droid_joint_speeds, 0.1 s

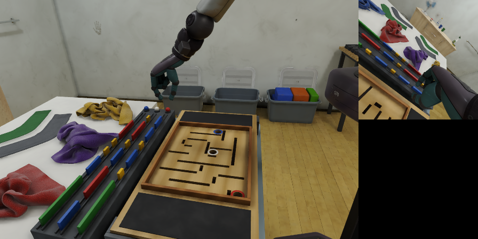R joints 42 40 10 101 33 5 -51, 541 -273 198, -2 -3 -100, 95 -30 -1, 9, tips 15 29 124, 16 63 125, 6 43 74, -10 40 66, -21 39 59. Torso joints 770. Base. Camera 561 451 481, -7 -89 -45, -99 11 -6

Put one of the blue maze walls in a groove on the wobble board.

[0.22, 0.44, 0.13, -0.40, -0.08, 0.01, -0.13, 0.88, 0.000, 0.000, 0.000, 0.000, 0.000, 0.000, 0.000, 0.000, 0.000, 0.000, 0.000, 0.000, 0.000, 0.000, 0.000, 0.000, 0.000, 0.000, 0.00]
